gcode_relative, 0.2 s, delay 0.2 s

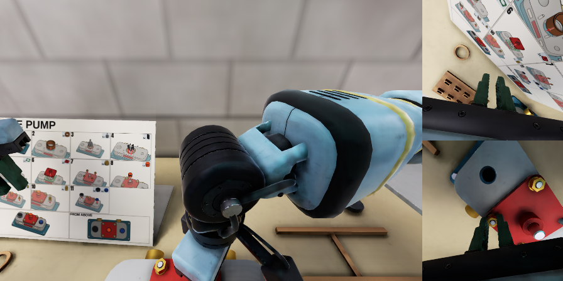R 347 -4 100, 0 1 -100, -86 50 0, 16. L 441 386 186, 1 0 -100, 50 -87 0, 14. Base. Camera 235 0 408, 86 0 -51, 0 -100 0

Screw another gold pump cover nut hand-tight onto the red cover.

T1 G91 G1 X-0.1 Y-0.9 Z-0.4 A-0.5 B0.4 C-23.5 S0.1
